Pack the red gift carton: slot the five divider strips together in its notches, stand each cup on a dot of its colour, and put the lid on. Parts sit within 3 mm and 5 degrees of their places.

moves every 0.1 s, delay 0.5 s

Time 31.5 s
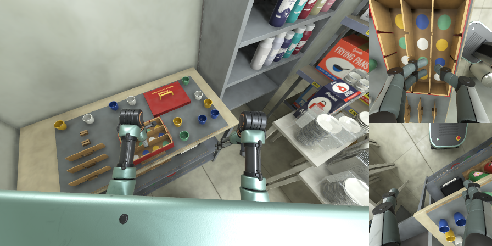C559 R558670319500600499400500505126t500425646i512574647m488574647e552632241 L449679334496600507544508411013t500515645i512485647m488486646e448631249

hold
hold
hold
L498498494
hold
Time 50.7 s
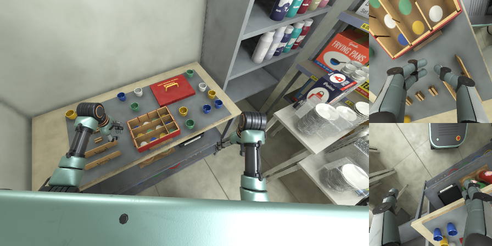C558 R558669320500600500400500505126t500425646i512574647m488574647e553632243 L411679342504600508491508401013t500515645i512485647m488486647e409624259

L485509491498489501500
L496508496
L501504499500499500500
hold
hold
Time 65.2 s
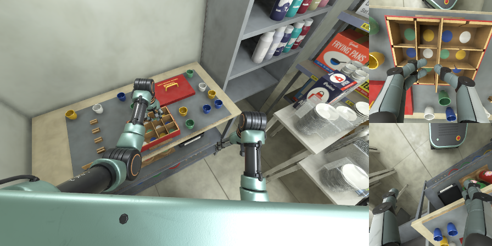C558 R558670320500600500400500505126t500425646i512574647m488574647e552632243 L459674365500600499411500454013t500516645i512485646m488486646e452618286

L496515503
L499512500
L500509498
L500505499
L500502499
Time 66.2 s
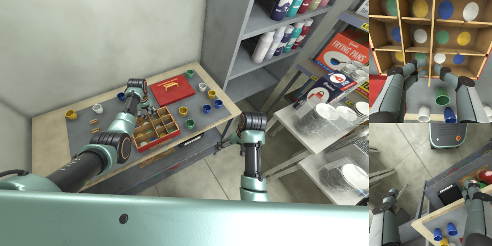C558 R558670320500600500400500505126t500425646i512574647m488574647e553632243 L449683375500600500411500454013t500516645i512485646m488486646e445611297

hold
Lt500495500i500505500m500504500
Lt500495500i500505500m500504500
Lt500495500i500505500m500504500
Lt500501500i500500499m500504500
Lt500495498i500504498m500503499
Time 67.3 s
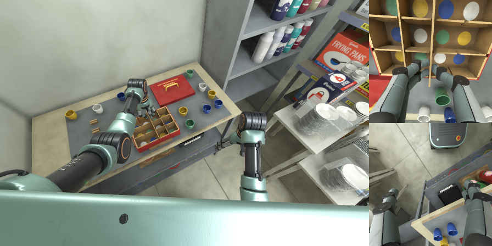C558 R558670320500600500400500505126t500425646i512574647m488574647e553632243 L449683375500600500411500454000t500509646i512492647m488492647e445611297

L501500497
L502502494
L503504493
L504506491
L504507490
L505508488
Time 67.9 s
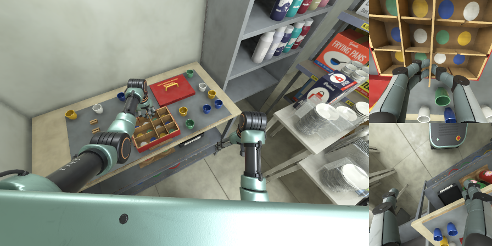C558 R558670320500600500400500505126t500425646i512574647m488574647e553632243 L449684375500600500411500454000t500507645i512493646m488493646e445611297

L506508486
L507508485
L507509485
hold
L505507490
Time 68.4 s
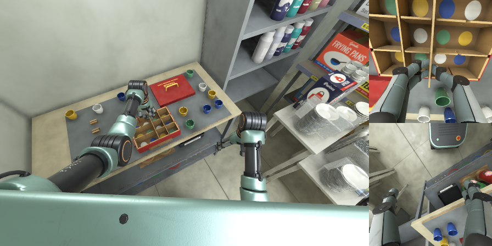C558 R558670319500600500400500505126t500425646i512574647m488574647e553632242 L449684374499600501412500453000t500507645i512493646m488493646e445613294

L503508493
L502508495
L501507497
L501505497
L501504497
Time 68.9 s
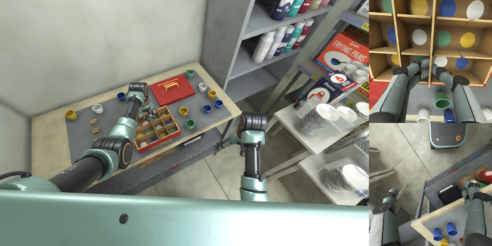C558 R558670319500600500400500505126t500425646i512574647m488574647e553632242 L450686373499600502412500453000t500507645i512493646m488493646e446614292

L501504497
L500504498
L500504499
L500504499
hold
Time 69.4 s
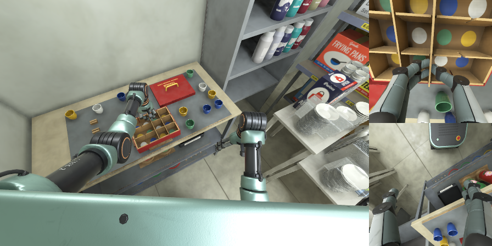C558 R558669319500600500400500505126t500425646i512574647m488574647e553632242 L449688374500600500412500453000t500507645i512493646m488493646e445611296

hold
hold
L500500498
L500499499
hold
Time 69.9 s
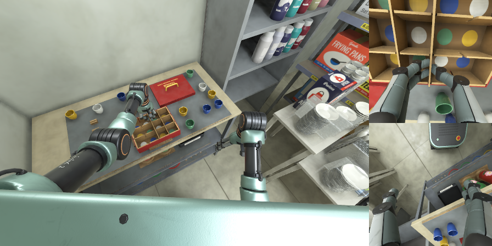C558 R558670320500600500400500505126t500425646i512574647m488574647e553632243 L449690375500600500411500453000t500507645i512493646m488493646e445609299

hold
L500499498501500500500t500489494i500509496m500509496
Lt500499500i500501500m500501500
Lt500501500i500499500m500499500
Lt500502500i500497500m500497500
Lt500503499i500497499m500496499
Lt500506500i500494500m500494500
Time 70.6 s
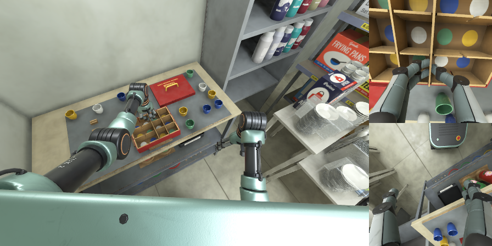C558 R558670320500600500400500505126t500425646i512574647m488574647e553632243 L449690375500600500411500453000t500507645i512493646m488493646e444609299

Lt500506500m500496500
hold
hold
hold
L500494499
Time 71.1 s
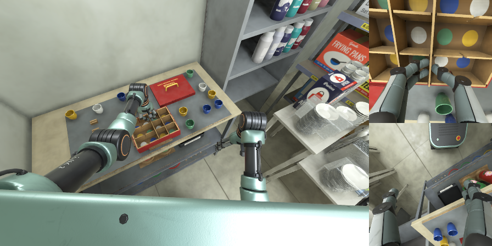C558 R558670320500600500400500505126t500425646i512574647m488574647e553632243 L449690375500600500411500453004t500511645i512490646m488489646e444610298

L500487499
L500478499
L500471498
L505467494
L514470486
L520479480
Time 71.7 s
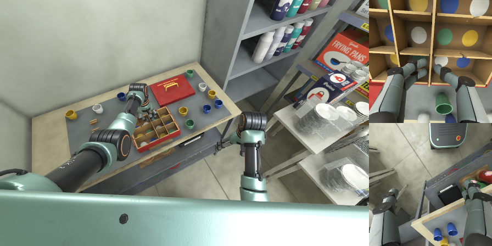C558 R558670320500600500400500505126t500425646i512574647m488574647e553632243 L449689375500600500411500453013t500516645i512485647m488486647e444610298

L523491478
L520498481
L513501487
L507502493
L502503497
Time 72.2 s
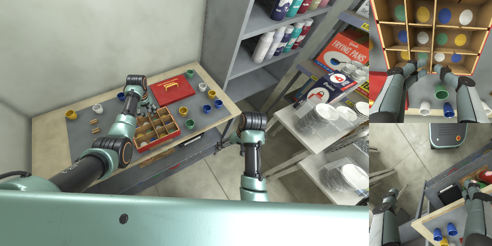C558 R558670320500600500400500505126t500425646i512574647m488574647e553632243 L450676374500600501411500453013t500516645i512485647m488486647e446614293

L500503499
hold
hold
hold
L493501494
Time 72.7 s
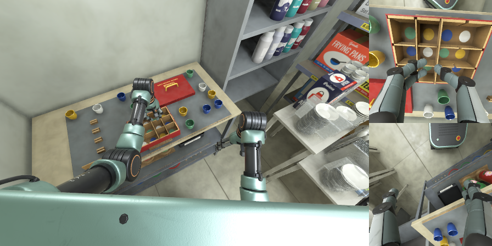C558 R558670320500600500400500505126t500425646i512574647m488574647e552632243 L460673365500600500412500453013t500516645i512485647m488486647e452619286

L487504491
L488511492
L493517496
L497520497
L500520499500501500500
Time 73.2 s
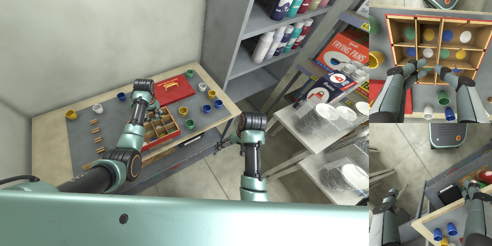C558 R558670320500600500400500505126t500425646i512574647m488574647e553632243 L460674365500600500411500453013t500516645i512485647m488486647e452619285

L500517499
L500513499500500500500
L500509498
L500506499
hold
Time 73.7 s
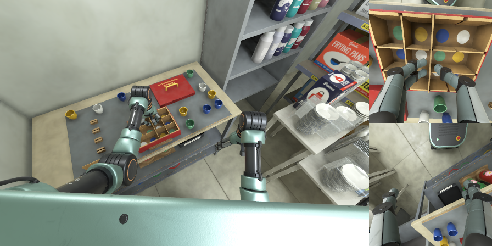C558 R558670320500600500400500505126t500425646i512574647m488574647e553632243 L456681363500600500411500454013t500516645i512485647m488486647e449621283

L500500499
hold
hold
Lt500496500i500505500m500505500
hold
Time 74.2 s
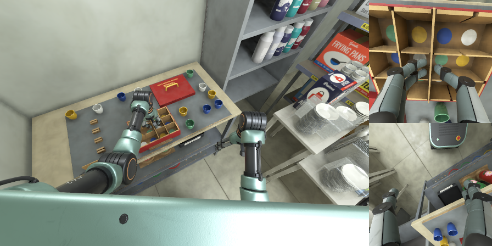C558 R558670320500600500400500505126t500425646i512574647m488574647e553632243 L455689362500600500411500454013t500516645i512485647m488486647e449621283

Lt500496500i500505500m500505500
Lt500496500i500505500m500505500
Lt500496500i500505500m500505500
Lt500496500i500505500m500505500
Lt500499500i500501499m500501499
Lt500492496i500507496m500507496
Lt500483491i500513493m500513493
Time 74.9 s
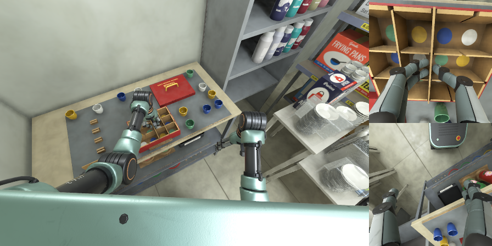C558 R558670320500600500400500505126t500425646i512574647m488574647e553632243 L455689362500600500411500454005t500512645i512489647m488490647e449621283

L500501499t500478487i500517491m500518491
L500503499
L500507499t500480489
L500510499
L500511499
L499511499
